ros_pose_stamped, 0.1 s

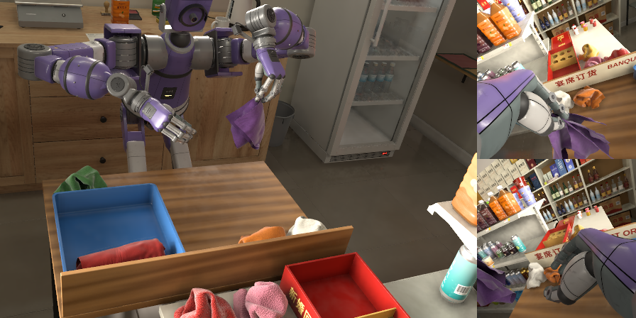R 546 -96 260, 15 86 -49, 99 -12 9, 30, tips 15 24 124, 21 69 126, 4 69 126, -12 70 122. L 557 105 356, 4 -14 -99, -97 -25 0, 0, tips 14 -40 124, 26 -47 125, 3 -50 127, -13 -47 121. Base. Camera 1686 -533 927, -75 40 -52, 38 91 16
right_pose: {position: {x: 0.5457, y: -0.0959, z: 0.2598}, orientation: {x: -0.629, y: -0.591, z: -0.403, w: 0.304}}
right_gripper: {position: 0.0302}
right_thumb: {thumb_x: 0.0155, thumb_y: 0.0239, thumb_z: 0.1244}
right_index: {index_x: 0.0209, index_y: 0.0692, index_z: 0.1259}
right_middle: {middle_x: 0.0040, middle_y: 0.0691, middle_z: 0.1257}
right_ring: {ring_x: -0.0125, ring_y: 0.0697, ring_z: 0.1215}
left_pose: {position: {x: 0.5567, y: 0.1049, z: 0.3564}, orientation: {x: 0.790, y: -0.609, z: 0.057, w: 0.042}}
left_gripper: {position: 0.0000}
left_thumb: {thumb_x: 0.0140, thumb_y: -0.0396, thumb_z: 0.1242}
left_index: {index_x: 0.0262, index_y: -0.0470, index_z: 0.1247}
left_middle: {middle_x: 0.0029, middle_y: -0.0495, middle_z: 0.1266}
left_ring: {ring_x: -0.0129, ring_y: -0.0467, ring_z: 0.1213}
base: {forward: 0.0000, left: 0.0000, turn_left: 0.000}

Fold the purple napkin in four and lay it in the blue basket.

right_pose: {position: {x: 0.5403, y: -0.0833, z: 0.2691}, orientation: {x: -0.636, y: -0.577, z: -0.424, w: 0.287}}
right_gripper: {position: 0.0307}
right_index: {index_x: 0.0209, index_y: 0.0691, index_z: 0.1259}
right_ring: {ring_x: -0.0128, ring_y: 0.0695, ring_z: 0.1218}
left_pose: {position: {x: 0.5553, y: 0.1034, z: 0.3574}, orientation: {x: 0.821, y: -0.567, z: 0.059, w: 0.039}}
left_thumb: {thumb_x: 0.0173, thumb_y: -0.0601, thumb_z: 0.1155}
left_index: {index_x: 0.0201, index_y: -0.0363, index_z: 0.1196}
left_middle: {middle_x: 0.0044, middle_y: -0.0402, middle_z: 0.1219}
left_ring: {ring_x: -0.0128, ring_y: -0.0466, ring_z: 0.1213}
base: {forward: -0.0001, left: 0.0001, turn_left: 0.000}
